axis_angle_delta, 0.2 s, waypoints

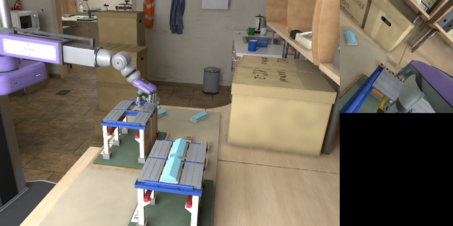R 766 63 201, 1 1 -100, 99 11 1, 43, tips 15 4 122, 15 90 122, 7 35 81, -8 30 72, -18 31 64. Base. Camera 1198 -1077 673, -26 89 -38, 96 29 2

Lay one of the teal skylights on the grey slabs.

position: 0.0 0.0 0.6; gripper: 4.3; thumb: 0.0 0.1 0.0; index: 0.0 0.0 0.0; middle: -0.1 0.1 0.4; ring: 0.0 0.2 0.3; little: 0.0 0.0 0.4
base: 0.0 0.0 0.0
